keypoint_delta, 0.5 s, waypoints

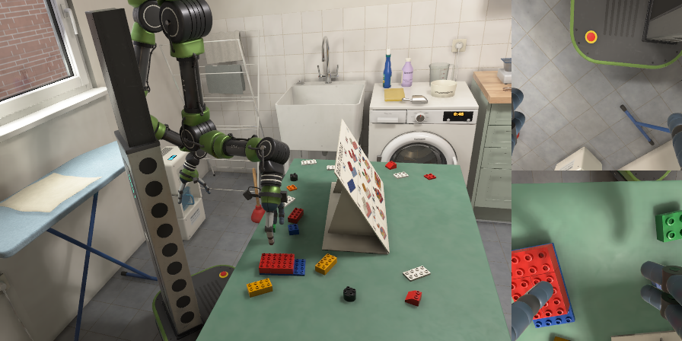R -16 671 946, 0 100 1, 25 -1 97, 80, tips 0 -49 146, 12 48 147, -12 48 146. L -401 905 1617, 4 100 1, -89 4 -46, 126, tips 0 75 145, 12 -74 147, -12 -74 147. Base. Camera 1627, -5 44 89, 99 11 0

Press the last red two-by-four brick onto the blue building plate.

R573514655478499502520501495t500500500i500500500m500500500 L500500500i500500500m500500500 B500500500
